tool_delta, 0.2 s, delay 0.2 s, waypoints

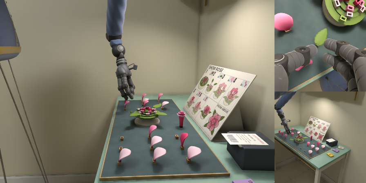R -47 262 1004, 23 92 -33, -43 -21 -88, 11, tips 0 -17 177, 15 16 178, -15 16 178. Base. Camera 1174, 0 23 97, 100 2 0

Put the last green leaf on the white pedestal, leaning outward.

R485490532498507497501t500500501i500500500m500500500 B500500499
